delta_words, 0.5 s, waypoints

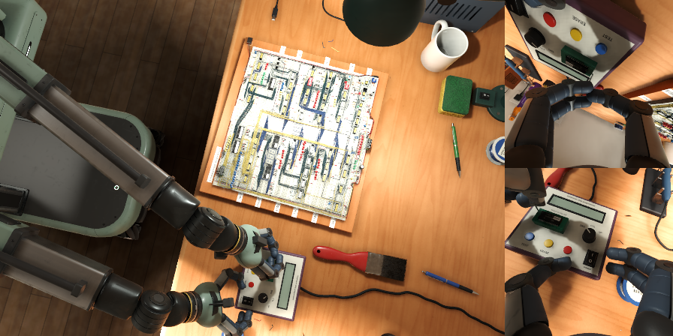R -18 966 -140, 71 71 -2, 14 -16 -98, 45, tips 0 -32 130, 12 31 130, -12 31 130. L 53 942 -47, 60 76 -27, -3 35 93, 0, tips 0 5 128, 12 -3 129, -12 -3 129. Camera 1010, 0 99 17, 100 0 0

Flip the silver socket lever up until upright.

R down 3 tipnear 1 open 9t500491505i500500500m500500500 L left 7 up 13 away 2 tipaway 0 open 13t500510502i500489502m500488502
